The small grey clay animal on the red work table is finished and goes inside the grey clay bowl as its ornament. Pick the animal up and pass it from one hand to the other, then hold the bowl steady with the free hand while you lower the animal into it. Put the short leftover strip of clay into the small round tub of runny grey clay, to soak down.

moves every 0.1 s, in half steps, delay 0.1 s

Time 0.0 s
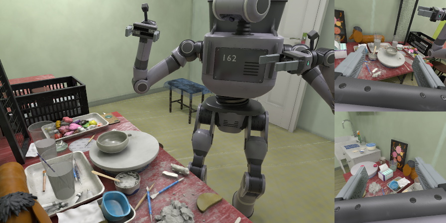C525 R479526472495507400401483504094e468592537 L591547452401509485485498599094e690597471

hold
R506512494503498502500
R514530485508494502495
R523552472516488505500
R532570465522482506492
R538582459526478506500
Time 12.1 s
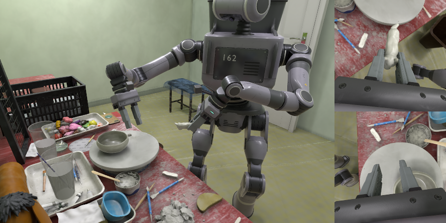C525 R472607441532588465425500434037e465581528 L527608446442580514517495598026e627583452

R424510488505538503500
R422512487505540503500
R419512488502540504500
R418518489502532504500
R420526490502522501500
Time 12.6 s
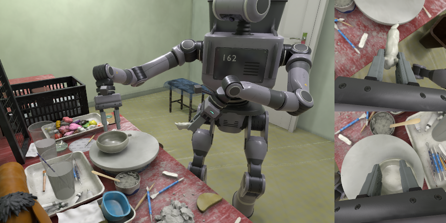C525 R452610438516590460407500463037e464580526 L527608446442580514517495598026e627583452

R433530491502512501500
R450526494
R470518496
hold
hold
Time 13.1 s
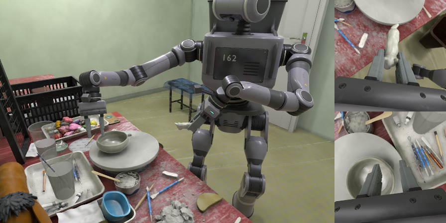C525 R438616436512591460405500470037e465577521 L527608446442580514517495598026e627583452

R500500500500500500500
R499500502
hold
R498504508500500500494
R492512518
R489520523500500500493
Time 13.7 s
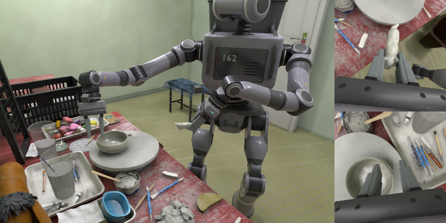C525 R438617437512591460405500470037e465577521 L527608446442580514517495598026e627583452

R492526518
R498530508
R498532503
R500530500
R500528500
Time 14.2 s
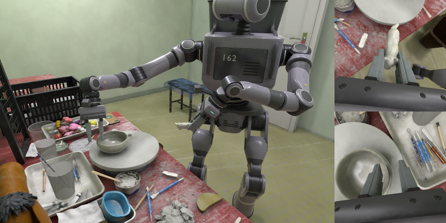C525 R436623440512591460405500470030e465580525 L527608446442580514517495598026e627583452

R500520500
hold
hold
R501500498500500500478
hold
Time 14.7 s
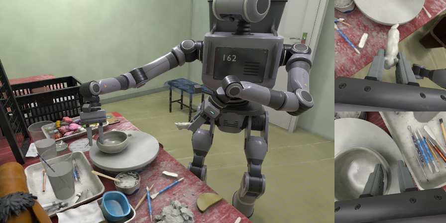C525 R436627440512591460405500470030e466581525 L527608446442580514517495598026e627583452

R500500500
hold
hold
hold
R502482501500500500497
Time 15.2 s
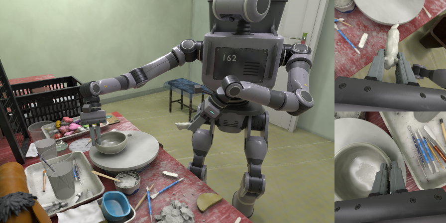C525 R436628440512591460405500470009e466581524 L527608446442580514517495598026e627583452

R506468501
R526464499500496500500
R552470498500492500500
R578484497500488500500e502518520
R593492496501486498500e506524517
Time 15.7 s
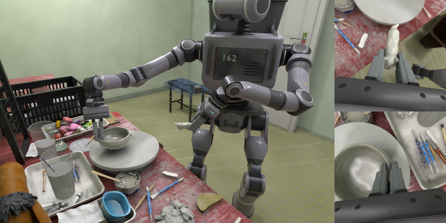C525 R441622440513591460405499468009e465580527 L527608446442580514517495598026e627583452

R600498496501486498500
R600498496501486498500
R600498498502486501500
R600498496502484501500
R600500496501484498500
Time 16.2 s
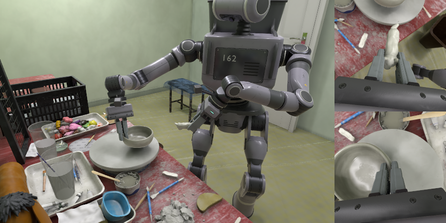C525 R466620439517591462410499456009e466585530 L527608446442580514517495598026e627583452

R600500496501486498500
R599498497501486498500
R593498496502486501500e520520477
R581498496500488500500e521518475
R568498498501490498500e519514479
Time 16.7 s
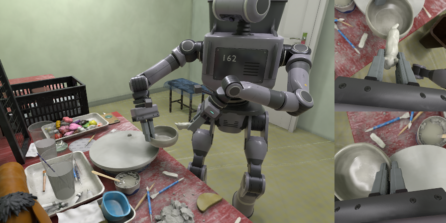C525 R492620439522591466416499445009e470589526 L527608446442580514517495598026e627583452

R548498500501492498500
R535498500501494498500
R519498499
hold
hold
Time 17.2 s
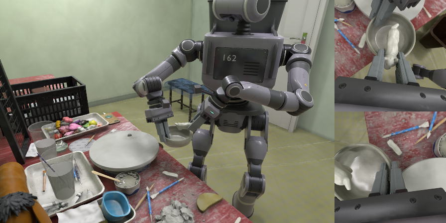C525 R504620438524591467420500440009e473592522 L527608446442580514517495598026e627583452

R498500499498500496500 L487508502496500495500
R498500499494500494500 L472518504493500489500
R498500499492500493500 L461526507492502486500
R501498498494500494500 L463530508492502486500
L471530506493500489500
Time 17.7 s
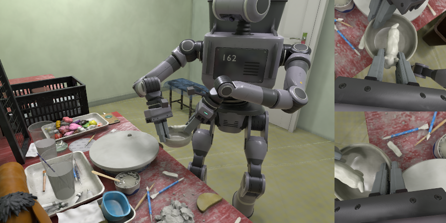C525 R504620438527589464420500440009e472592524 L522611446447584512517497598026e620580454

R500498500498500499500 L477532503495500493500
L486532501498500496500
L490530501
L493528500
L495524501
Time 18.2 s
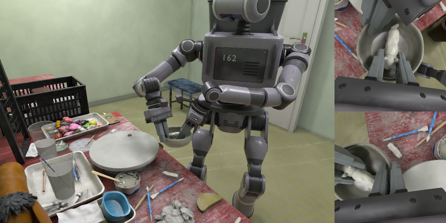C525 R504620438528588463420500440009e472593525 L517620447452588509518500598026e612579458

L496514502
L499504502
hold
hold
L500500500500500500507
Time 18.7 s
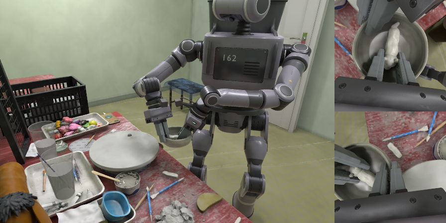C525 R504620438528588463420500440009e472593525 L516623448452587509518500598026e612580459

hold
hold
hold
hold
hold
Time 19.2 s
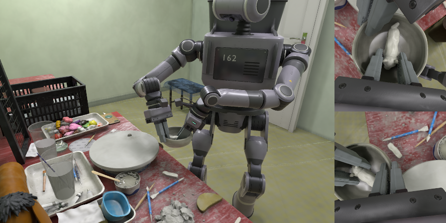C525 R504620438528588463420500440009e472593525 L516623448452587509518500598033e612580459

L503490499
L505474499
L508460498
L510452499
L519450499
